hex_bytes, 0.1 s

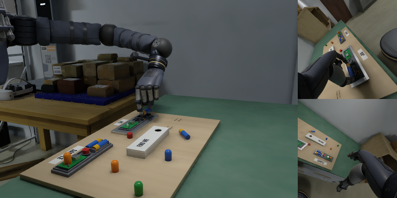R -315 -11 523, 0 100 0, 83 0 -56, 96, tips 15 -12 123, 21 106 124, 4 106 125, -13 107 122, -28 104 102. L -17 235 800, -1 100 -3, 45 3 89, 29, tips 15 -16 124, 15 -76 125, 7 -45 63, -10 -43 56, -22 -41 51. Camera 286, -1 24 97, 100 3 0

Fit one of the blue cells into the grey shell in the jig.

80080080080080080000080080080080080080080080080080080080080080080080C80A81581081A7FFDC4800800800800800800800800800800800800800800800
